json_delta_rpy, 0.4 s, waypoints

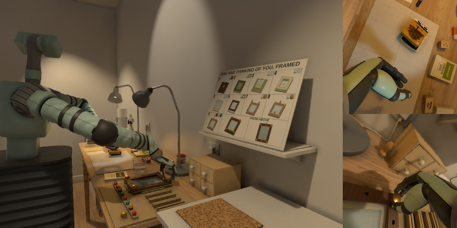R 593 -253 48, 0 0 -100, 88 -47 0, 18, tips 6 23 104, 19 53 105, 3 54 104. L 447 242 112, 90 -15 -42, 33 -41 85, 13, tips 10 -16 105, 17 -43 105, 3 -42 105. Base. Camera 198 -1168 445, 41 91 -9, 91 -41 -1

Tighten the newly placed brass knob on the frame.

{"right": {"position": {"x": 0.9, "y": -0.1, "z": 15.1}, "rotation": {"roll": -0.1, "pitch": 0.1, "yaw": 16.3}, "grip": 0.32, "thumb": {"thumb_x": 1.1, "thumb_y": -3.7, "thumb_z": -0.9}, "index": {"index_x": -0.1, "index_y": 3.4, "index_z": -0.1}, "middle": {"middle_x": 0.0, "middle_y": 4.5, "middle_z": -0.1}}, "left": {"position": {"x": -0.2, "y": 0.0, "z": 0.0}, "grip": 0.16, "thumb": {"thumb_x": 0.1, "thumb_y": 0.2, "thumb_z": 0.0}, "index": {"index_x": 0.0, "index_y": 0.7, "index_z": -0.3}, "middle": {"middle_x": 0.4, "middle_y": 0.6, "middle_z": -0.2}}, "base": {"forward": 0.0, "left": 0.1, "turn_left": 0.0}}
